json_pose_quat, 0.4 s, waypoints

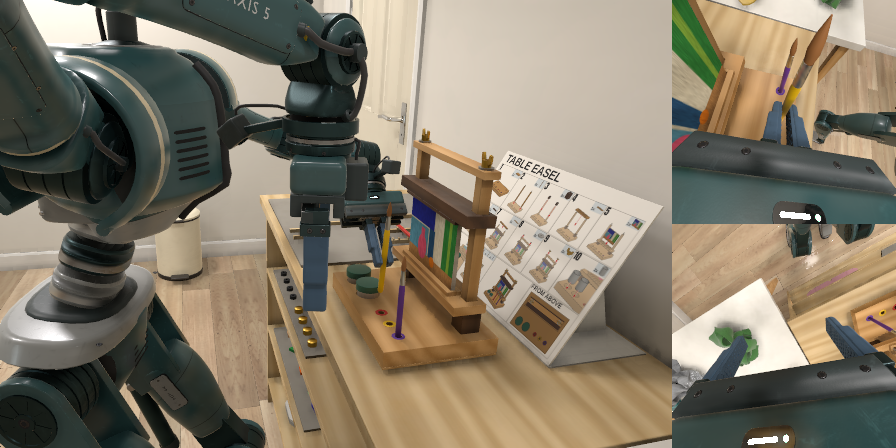R 302 -265 266, 0 0 -100, 0 100 0, 110. L 406 77 136, 19 -70 -69, -97 -26 0, 8. Base. Camera 313 -747 483, 1 94 -33, 100 0 4
{"right": {"position": [0.302, -0.265, 0.266], "rotation": [0.000, 0.000, -1.000, 0.000], "gripper": 0.110}, "left": {"position": [0.406, 0.077, 0.136], "rotation": [0.240, 0.729, -0.560, 0.313], "gripper": 0.008}, "base": [0.000, 0.000, 0.000]}

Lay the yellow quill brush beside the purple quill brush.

{"right": {"position": [0.302, -0.264, 0.266]}, "left": {"position": [0.419, 0.043, 0.106], "rotation": [0.265, 0.715, -0.546, 0.348], "gripper": 0.000}}
